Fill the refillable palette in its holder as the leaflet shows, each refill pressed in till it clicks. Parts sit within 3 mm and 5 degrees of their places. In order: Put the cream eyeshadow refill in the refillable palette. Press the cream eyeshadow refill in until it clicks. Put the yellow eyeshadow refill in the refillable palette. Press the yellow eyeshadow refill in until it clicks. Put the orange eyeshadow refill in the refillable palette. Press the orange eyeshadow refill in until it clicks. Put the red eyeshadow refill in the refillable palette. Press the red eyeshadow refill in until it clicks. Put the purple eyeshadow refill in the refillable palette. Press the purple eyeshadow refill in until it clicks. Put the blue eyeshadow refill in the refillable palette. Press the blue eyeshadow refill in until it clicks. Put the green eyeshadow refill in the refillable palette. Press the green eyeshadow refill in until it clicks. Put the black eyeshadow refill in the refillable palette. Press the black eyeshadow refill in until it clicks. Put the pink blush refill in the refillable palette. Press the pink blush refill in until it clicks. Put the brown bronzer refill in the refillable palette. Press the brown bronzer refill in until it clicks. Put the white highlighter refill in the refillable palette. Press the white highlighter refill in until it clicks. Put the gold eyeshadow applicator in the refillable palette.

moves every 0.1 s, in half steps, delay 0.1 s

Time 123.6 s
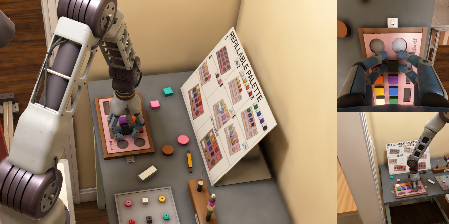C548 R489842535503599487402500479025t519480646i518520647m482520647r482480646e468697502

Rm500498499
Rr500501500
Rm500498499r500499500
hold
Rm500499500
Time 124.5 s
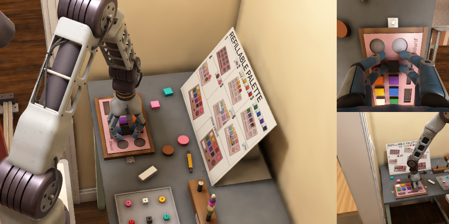C548 R489842535503599487402500479030t519477646i518523647m482522646r482480646e468697503

hold
Rm500499500r500495502
hold
Rr500494502
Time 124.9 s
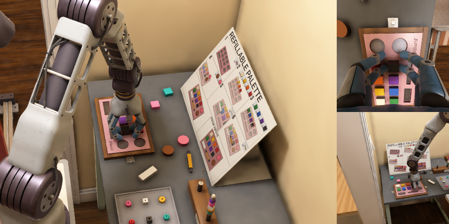C548 R489842535503599487402500479030t519477646i518523647m482522646r482480646e468697502

Rm500499500
Rm500500499r500493502
Rm500500499
Rm500501500r500492502
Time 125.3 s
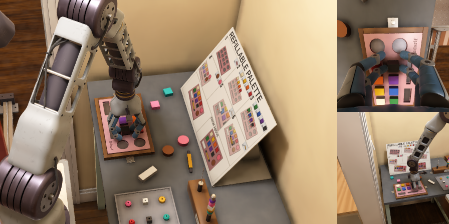C548 R489842535503599487402500479030t519477646i518523647m482522646r482479646e468697502

Rm500500501
hold
Rr500491502
hold
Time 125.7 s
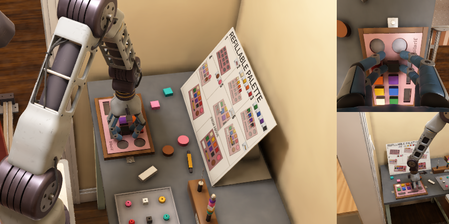C548 R489842535503599487402500479030t519477646i518523647m482523647r482479646e468697502

Rr500490502
hold
Rr500489502
R502496501
R500490500
R496484499r500489502
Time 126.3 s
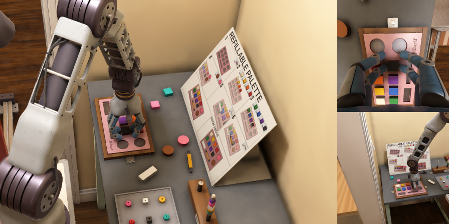C548 R489841536503599487402500479030t519477646i518523647m482523647r482478647e468697502

R488482495r500491501
R478488492r500499500
R472496490r500506499
R478504492r500508499
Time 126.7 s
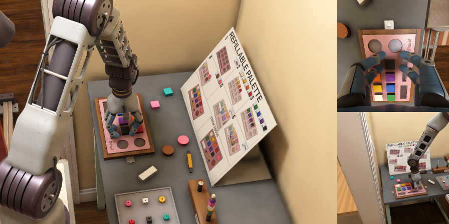C548 R486839534503599487402500479030t519477646i518523647m482523647r482469648e466694500

R487510494r500507499
R494518498r500504499
R497520500
R498522499
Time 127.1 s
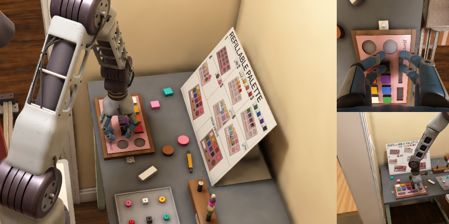C548 R484840534504599487402501479030t519477646i518523647m482523647r482476646e465694501

R498524499
R497522497497498503500
Rr500500503
R496520499r500500504
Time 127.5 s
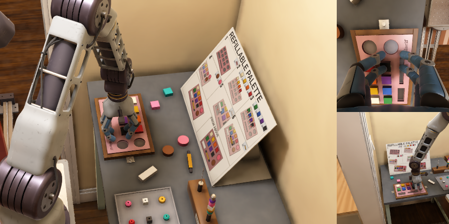C548 R484841534504599489402502479030t519477646i518523647m482523647r482477643e465695501

Rr500500505
hold
R500508497r500500506
R505496497495500503500t500498500i500502500m500502500r500498506
R527480496496510502500t500495500i500505500m500506500r500492505
R554466495500524500500t500493500i500507500m500507500r500488503
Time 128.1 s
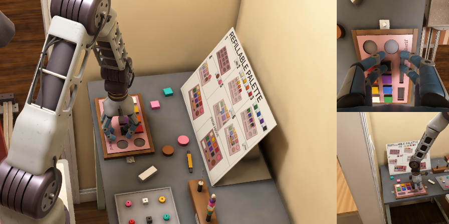C548 R484840534504599488402502479031t519477646i518523647m482523647r482479647e465694501

R583462494504538498500r500492499
R602470493507546498500i500503500r500497497
R610482493507552498500r500500497
R613492492508556496500
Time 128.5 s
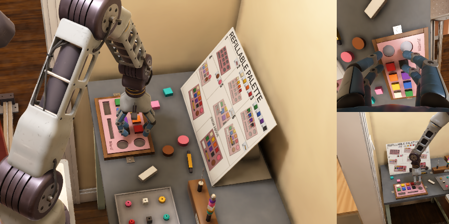C548 R499834533502599490400503503044t519470647i518530647m482529647r482469649e472692495

R609504491508560496500
R603514492508560496500
R585522495507558498500
R566528495508554499500
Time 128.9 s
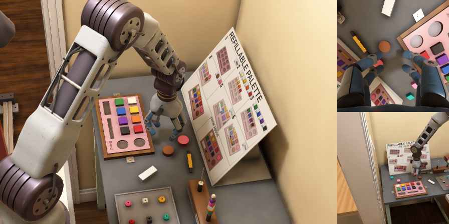C548 R521834531501600495410503543044t519470646i518530647m482530647r482470647e484696491

R541526498507546501500
R521522499506538499500
R507512501503524500500
R501506498501510498500
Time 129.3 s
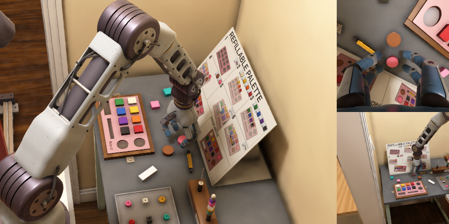C548 R531839531500600499430500571044t519470646i518530647m482530647r482470647e492701491

hold
hold
R499512502
R499522502
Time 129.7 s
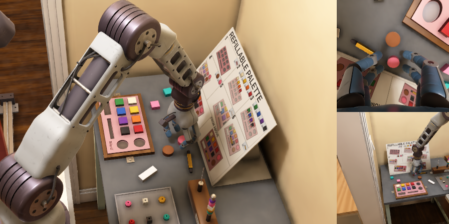C548 R531840531500600500433500574044t519470646i518530647m482530647r482470647e492701491

R499528502
R500524500
R500522500
R500514500
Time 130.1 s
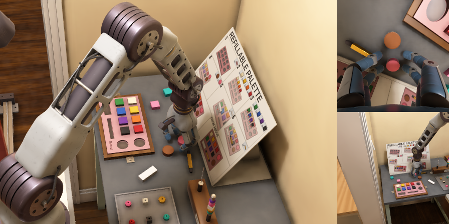C548 R531845531500600500433500574044t519470646i518530647m482530647r482470647e494704493

hold
R500502500
Rt500502500i500498500m500497500r500502500
Rt500505500i500495500m500494500r500506500
hold
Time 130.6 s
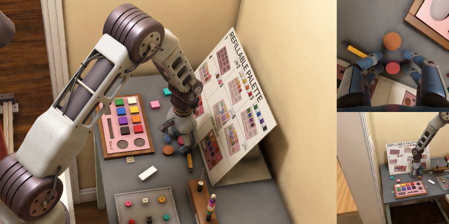C548 R531847531500600500433500574044t519470646i518530647m482529647r482470647e494705493

Rt500505500i500495500m500496500r500506500
Rt500503499i500495498m500494498r500506498
Rt500510497i500484495m500483494r500516495
R500498500t500516494i500476490m500473489r500525490
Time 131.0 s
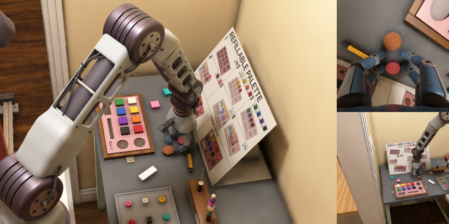C548 R531847531500600500433500574032t519476646i518524646m482525647r482475647e494705493

R497488500i500480492m500475490
R493472499t500493503i500511504m500501501r500501500
R475454495499492502500
R455446491496482502500
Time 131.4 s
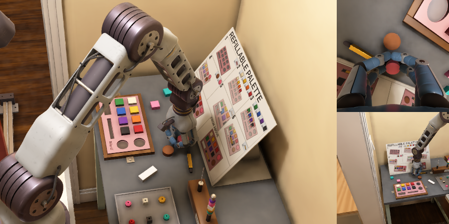C548 R530844531500600500433500574001t519488642i518505640m482523646r482476646e493703492

R429452488493474502500r500502500
R412468484492470504500
R404484481491466505500m500498499
R409498482492466506500m500497499r500503500
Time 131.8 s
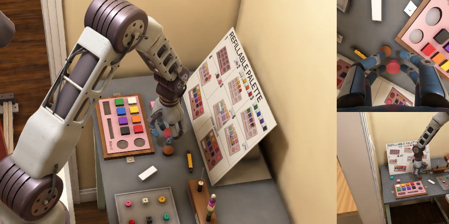C548 R517835528499600496422502562030t519477647i518523646m482525647r482475647e483694490

R422512485492466506500
R439518489492468506500m500497499
R464520493492472506500m500496499r500504499
R481518497495478506500
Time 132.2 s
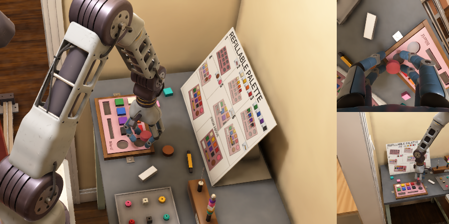C548 R501836525497599490409501541030t519477647i518523646m482525647r482476647e476692492

R494512501497486503500
Rm500496499r500504499
hold
Rm500495499r500505498
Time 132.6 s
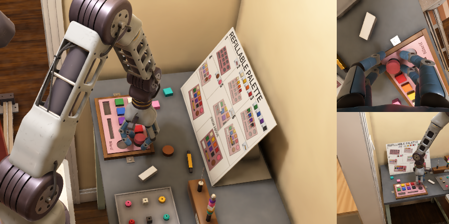C548 R499838524496599487405500531030t519477647i518523646m482524647r482476647e476693494

hold
R500506500
R497512500m500494499
R497514500r500505499
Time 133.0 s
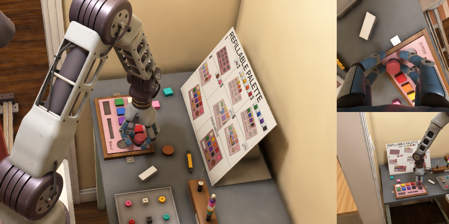C548 R499839524496599487405500531030t519477647i518523646m482524647r482476646e476694494

R499512502
R502510501
Rm500494498r500506499
R500502503
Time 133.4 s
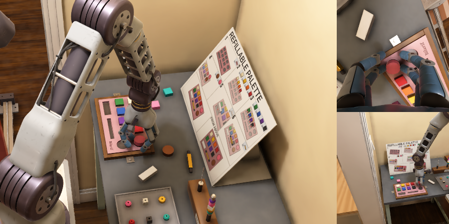C548 R498841525496599487405500531030t519477647i518523646m482524647r482476647e477695496

R502502504t500498500i500502500m500496498r500504499
R502504504t500495500i500506500m500500499r500500499
Rt500493500i500507500m500502499r500498499
Rm500503499r500496499
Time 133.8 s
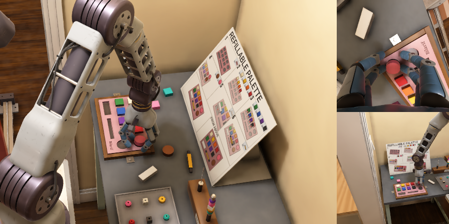C548 R499842525496599487405500531034t519475647i518525646m482525646r482476647e477696496

Rm500503500r500496499
Rm500504500r500496500
Rm500503501r500497501
hold
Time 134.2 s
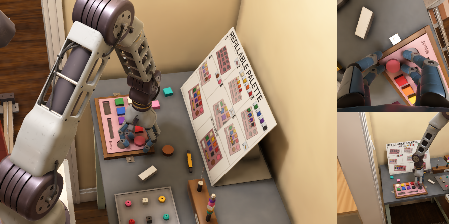C548 R499842525496599487405500531044t519470647i518530646m482528646r482471646e477696497

hold
R498494499
R501488498
R508482496
R516482493
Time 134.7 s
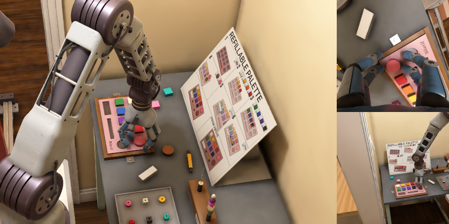C548 R499841525496599487405500531044t519470647i518530646m482530646r482470647e477695496

R527488489
R533496486
R529506487
R516512493
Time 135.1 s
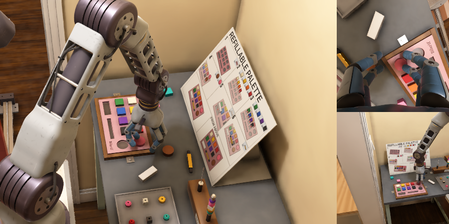C548 R504839523496599487405500531044t519470647i518530646m482530646r482470647e479694493

R507518498
R500520500
R500522500
R500524500
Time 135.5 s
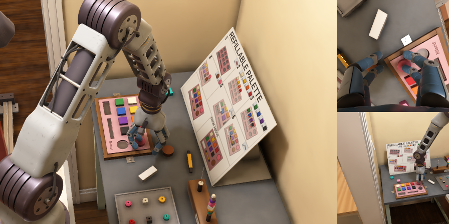C548 R506841522495599488405499531044t519470647i518530646m482529645r482470647e481696493

Rm500501503
Rm500501504
R503520500
R503520500494502498500m500502505
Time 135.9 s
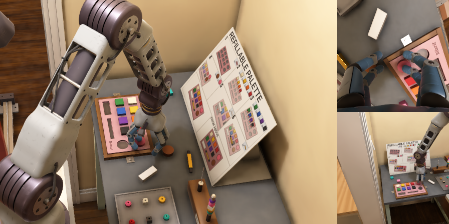C548 R505841522494599489405498530044t519470647i518530646m482529643r482470647e482696493

Rm500502506
hold
R501518498495502496500m500502506
R501510498497500495500m500502506
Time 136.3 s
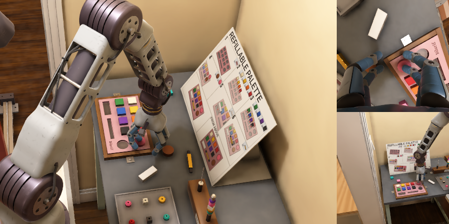C548 R506841522494599489405497530044t519470647i518530646m482529645r482470647e482696493

R504500498499500494500m500503506
R517486496501498496500
R533472491502498494500
R550472487505496494500m500499499
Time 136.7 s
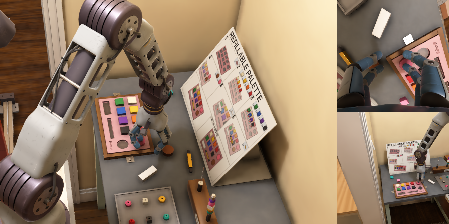C548 R508839522496600491404498529044t519470647i518530646m482532651r482470647e482694491

R560486484507494495500m500498496
R556508486508494496500m500498496
R540518489508496496500
R524520494507496498500
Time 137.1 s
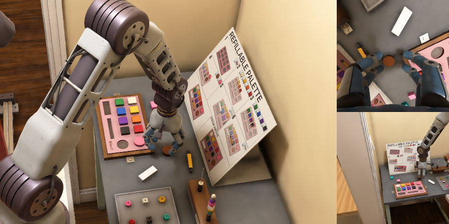C548 R519837519499600497403500526044t519470647i518530646m482530647r482470647e485693486

R511516496505496497500
R503508500
R500504500501500498500
hold
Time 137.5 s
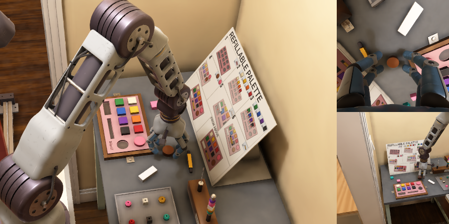C548 R521840519500600500403500524044t519470647i518530646m482530647r482470647e488695486

hold
R500510500
R500522500
R500528500
R500526500
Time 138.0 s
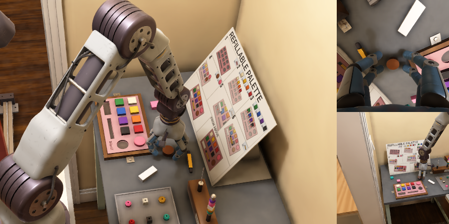C548 R521843519500600500403500524044t519470647i518530646m482530647r482470647e489696487

R503520500
R501514498
R500506500
hold
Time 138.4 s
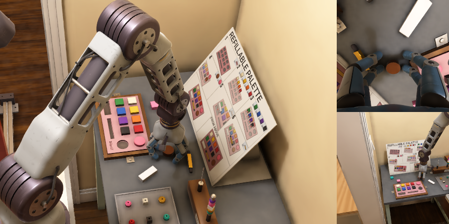C548 R521846519500600500403500524044t519470647i518530646m482530647r482470647e491699489

hold
Rt500502500i500499500m500498500r500502500
Rt500505500i500495500m500495500r500505500
Rr500505500
Rt500505500m500495500r500505500
R500502500t500503499i500497499m500496499r500504499
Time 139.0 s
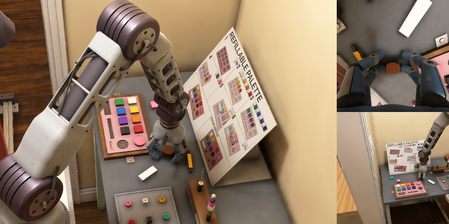C548 R521847519500600500403500524037t519474647i518527646m482526647r482473647e491699489

Rt500511497i500484496m500483495r500516495
R500498500t500519493i500473490m500472489r500528489
R497484500t500518493i500473489m500470488r500530488
R492470501t500492503i500510504m500500501r500501501
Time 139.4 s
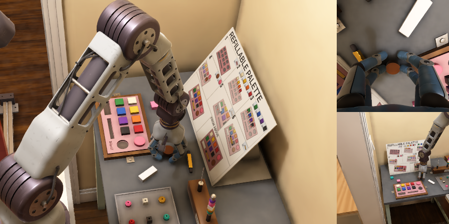C548 R521847519500600500403500524012t519485644i518513643m482523646r482477646e491699489

R472454503499502502500r500500501
R448446506496502502500
R420452509493504502500
R401468509492504504500m500498499
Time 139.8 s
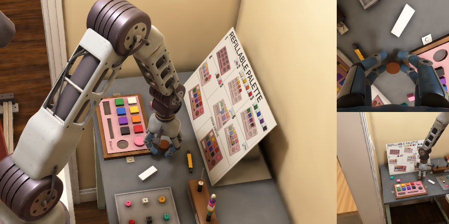C548 R516838519500600499403500525026t519478646i518520646m482525647r482475647e485693486

R393486510491506505500r500503499
R397500511491506505500m500497499
R414512509492506504500r500504499
R434518508492504504500
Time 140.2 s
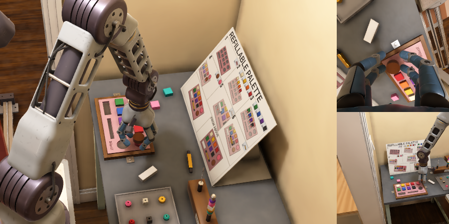C548 R495834521498600492404500528030t519477647i518523647m482525647r482475647e473688489

R459520505492504504500
R479520503493504502500m500496499r500504499
hold
R497504500
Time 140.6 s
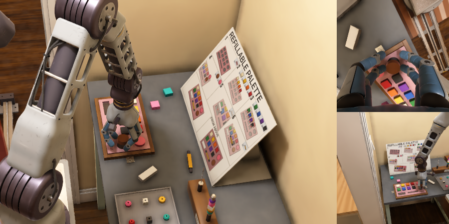C548 R485838522496599487405500531030t519477647i518523647m482525647r482476647e469690494

Rm500495499r500505499
hold
hold
R501506498m500495498r500505499
R501512498m500494498
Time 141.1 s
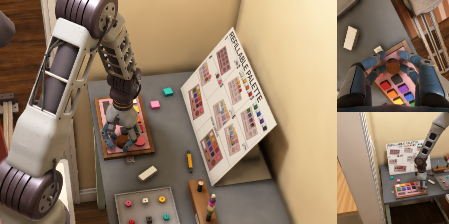C548 R485838522496599487405500532030t519477647i518523647m482524647r482476647e469691495

R501516498
R500512500r500506499
R502508501
R502506501m500494499
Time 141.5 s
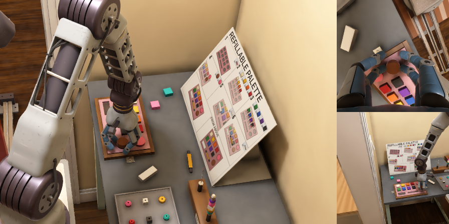C548 R485841522496599487405500532030t519477647i518523647m482524646r482476647e470692496

R502504504r500507498
R501502506t500498500i500502500m500495499r500505498
R500502503t500495500i500506500m500499499r500501498
Rt500493500i500507500m500502499r500498499
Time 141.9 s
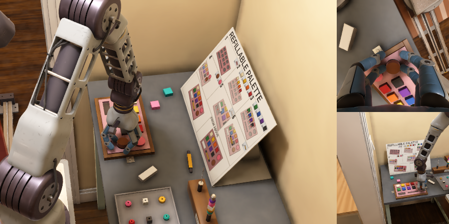C548 R485842522496599487405500532031t519476647i518523647m482524647r482476647e470693497

R500502500m500503499r500497499
Rm500504499r500497499
Rm500504500r500496500
Rm500503501r500497501
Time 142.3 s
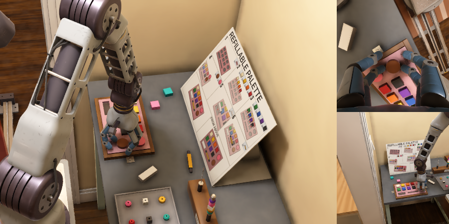C548 R485842522496599487405500532044t519470647i518530647m482527646r482473645e470693497

hold
Rr500499501
hold
R500494500m500501500
R503488500
R508482496
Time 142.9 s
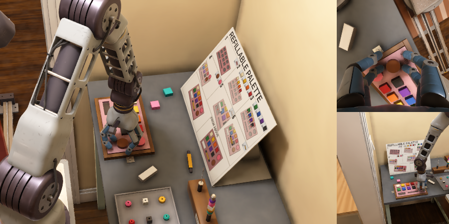C548 R485841522496599487405500532044t519470647i518530647m482530647r482470647e470693497

R516482493
R527488489
R536496485
R529506487
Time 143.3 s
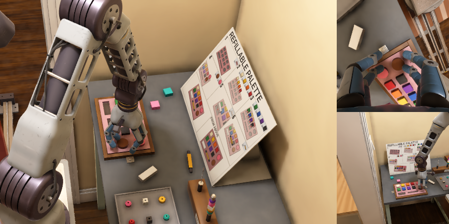C548 R490839521496599487405500532044t519470647i518530647m482530646r482470647e471691494

R515514492
R504520498
R501520498
R500522500
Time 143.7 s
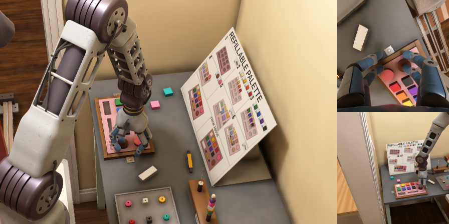C548 R492840520495599487405500531044t519470647i518530647m482530645r482470647e474692494

R501524498m500500502
hold
Rm500501505
hold
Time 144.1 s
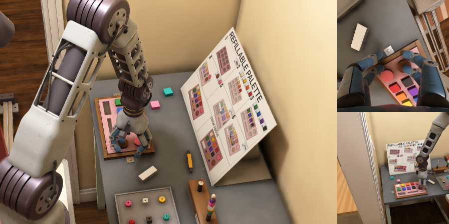C548 R492841520494599489405498531044t519470647i518530647m482530643r482470647e475693494

Rm500500506
R501518498
R503508497m500501506
R508494491495504496500t500502500i500498500m500501504r500502500
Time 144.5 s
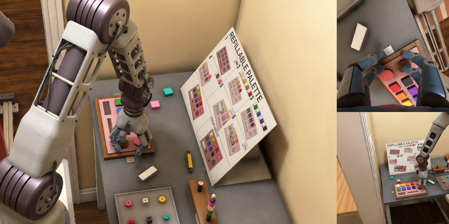C548 R492841520494599489405498531044t519470647i518530647m482530645r482470647e475693494

R520478473497512495500t500505500i500494500m500497501r500505500
R532466452498522493500m500492499r500505500
R546470435504532493500t500505500i500495500r500505500
R553488427508540491500t500507498i500490497m500487496r500510497
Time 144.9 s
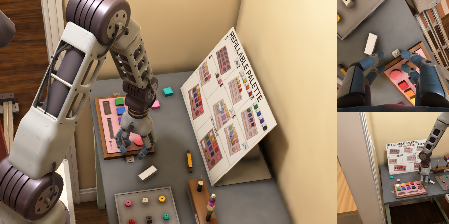C548 R497836513496599490409501541035t519474647i518525647m482527647r482474647e476689488

R546508435509542492500t500501500i500499500m500498499r500501500
R534520450509540495500t499500500r500500501
R520524470508536496500r500497501
R510520485507530495500m500502501
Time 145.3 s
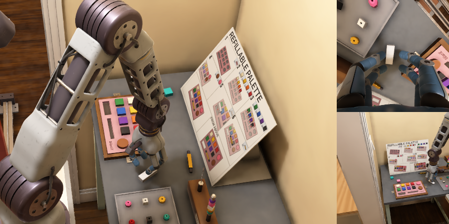C548 R506838501498600498424500565029t518477646i518522647m482522646r482477647e482687479

R504510495504518495500
R501504498501506498500t501500500
hold
hold
